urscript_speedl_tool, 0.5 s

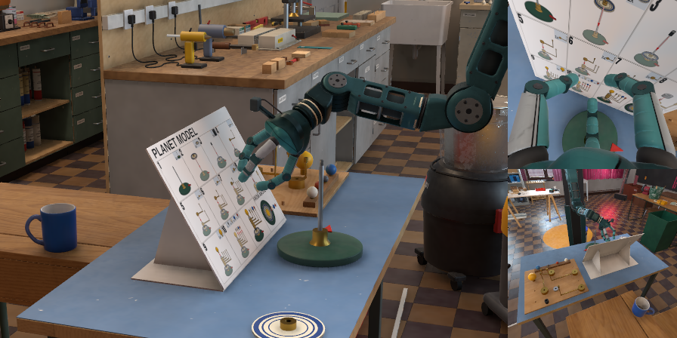R -6 470 1644, -65 76 4, 32 23 92, 46, tips 0 -34 153, 26 15 153, -26 15 153. Base. Camera 647, 0 27 96, 100 0 0

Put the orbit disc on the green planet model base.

speedl(in_tool([-0.092, -0.198, 0.004, 0.22, -0.10, -0.65]), a=5)
rq_move(186)
set_thumb([0.000, 0.001, -0.001])
set_index([0.000, -0.001, -0.001])
set_middle([0.002, -0.001, -0.001])
set_base([0.000, 0.000, 0.000])
